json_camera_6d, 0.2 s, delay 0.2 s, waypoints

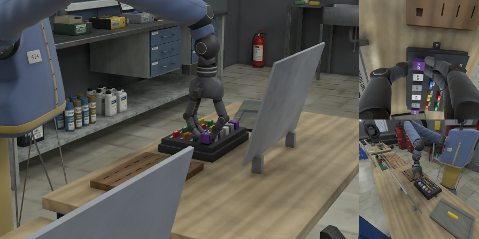R 82 37 1842, 0 96 28, -87 -13 47, 25, tips 0 -25 177, 15 23 178, -15 23 178. Base. Camera 624, 1 -96 -27
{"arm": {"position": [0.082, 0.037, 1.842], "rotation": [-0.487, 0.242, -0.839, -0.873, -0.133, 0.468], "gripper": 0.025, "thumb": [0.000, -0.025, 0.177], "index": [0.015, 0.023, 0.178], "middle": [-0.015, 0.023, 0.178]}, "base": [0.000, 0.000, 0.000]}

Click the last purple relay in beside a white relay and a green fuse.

{"arm": {"position": [0.082, 0.041, 1.844], "rotation": [-0.487, 0.243, -0.839, -0.873, -0.133, 0.469], "gripper": 0.010, "thumb": [0.000, -0.012, 0.172], "index": [0.015, 0.013, 0.175], "middle": [-0.015, 0.013, 0.175]}, "base": [0.000, 0.000, -0.001]}
